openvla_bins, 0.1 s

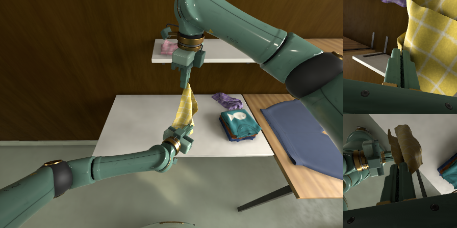R 43 -102 456, -4 66 75, 47 -65 60, 2. L 80 59 597, 58 -43 69, -80 -45 39, 2. Base. Head 0 48. Camera 1444, 0 -67 -74

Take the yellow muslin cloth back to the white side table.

129 129 129 127 138 136 0 123 126 126 124 131 134 0 128 128 128 128 128
